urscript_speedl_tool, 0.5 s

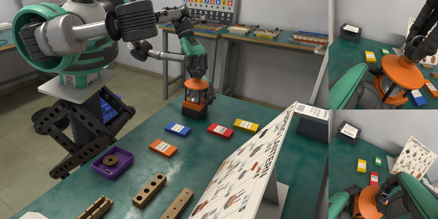R 119 380 895, 0 100 1, 50 1 -87, 18, tips 14 30 124, 23 65 125, 6 63 125, -10 42 56, -22 42 51. L 127 501 907, -42 55 -72, -86 0 51, 70, tips 15 -5 125, 23 -90 127, 6 -91 125, -10 -43 56, -22 -42 51. Base. Camera 561, 0 52 86, 100 1 0

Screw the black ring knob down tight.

speedl(in_tool([0.001, -0.001, -0.001, -0.01, 0.00, 0.33]), a=5) # right
rq_move(191) # right
set_thumb([-0.007, -0.054, 0.019]) # right
set_index([0.003, 0.031, 0.008]) # right
set_middle([0.001, 0.031, 0.011]) # right
set_ring([0.002, -0.002, 0.002]) # right
set_little([0.000, 0.000, 0.000]) # right
speedl(in_tool([0.000, 0.000, 0.000, 0.00, 0.00, 0.00]), a=5) # left
rq_move(107) # left
set_thumb([0.000, 0.000, 0.000]) # left
set_index([0.000, 0.000, 0.000]) # left
set_middle([0.000, 0.000, 0.000]) # left
set_ring([0.000, 0.000, 0.000]) # left
set_little([0.000, 0.000, 0.000]) # left
set_base([0.000, 0.000, 0.000])
